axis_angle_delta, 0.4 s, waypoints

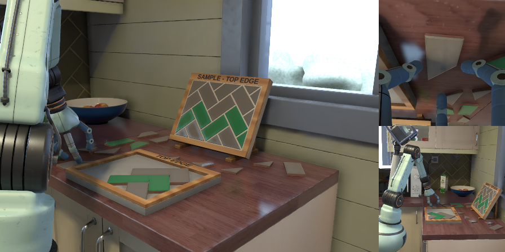R 274 349 36, 34 -3 -94, 43 89 13, 66, tips 0 -41 146, 35 21 146, -36 20 146. Base. Camera -251 -601 359, 71 67 -22, 68 -73 1

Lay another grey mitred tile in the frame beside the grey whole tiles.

position: 0.0 0.0 -1.1; gripper: 6.6; thumb: 0.0 0.0 0.0; index: 0.1 -0.1 0.0; middle: -0.1 0.1 0.1
base: 0.0 0.0 0.0
